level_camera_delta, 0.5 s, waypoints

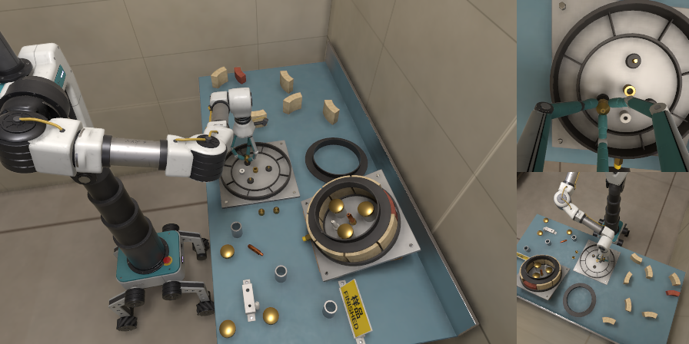R -85 1032 903, 0 100 0, -27 1 -96, 19, tips 0 -15 199, 14 8 199, -14 7 199. Base. Camera 1086, -3 78 62, 100 4 0

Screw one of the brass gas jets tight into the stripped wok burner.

R500513500500500502485t500508498i491495497m510493496 B500500500
